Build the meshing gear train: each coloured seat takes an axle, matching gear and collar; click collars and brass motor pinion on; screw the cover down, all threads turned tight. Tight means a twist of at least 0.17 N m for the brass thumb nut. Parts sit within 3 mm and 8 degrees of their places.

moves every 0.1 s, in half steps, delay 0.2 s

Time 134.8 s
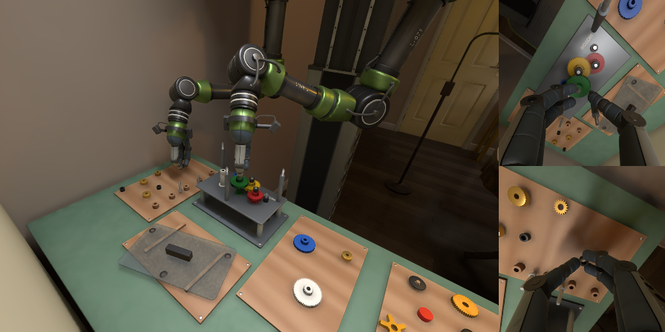C532 R451602410500600501513499599003t500489645i512509647m488510646e523549479 L501575367501600502491502400017t500518645i512484647m488484646e582545403

R587422405501478498500 L583540407499526502500
R592424408501480498500 L596556417499530502500
R596424412503482499500 L603564428499534502500
R601426417503482499500 L612570442497534501500
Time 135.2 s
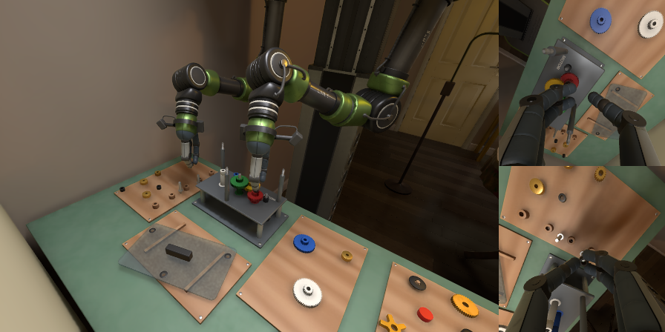C532 R462591396500600502502498600003t500489645i512509647m488510646e520549477 L511579354501600502480502402017t500518645i512483646m488483646e589546402

R603428421503480499500 L614572454497534501500
R608432424501480498500 L611578467497530501500
R611442427500480500500 L602580478497526501500
R608462435500480500500 L576574488499520502500
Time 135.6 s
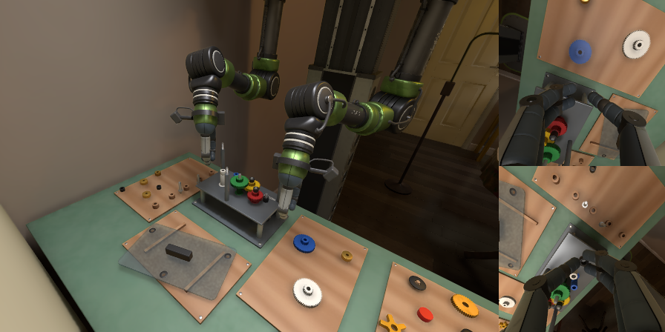C532 R478579382500600504491496600003t500489645i512509647m488510646e517548471 L528590345501600501462502408017t500518645i512483646m488483646e604548407

R598486445500482500500 L549562496499514502500
R572512463501486498500 L525540501499510502500
R544530479 L511520501
R521528491
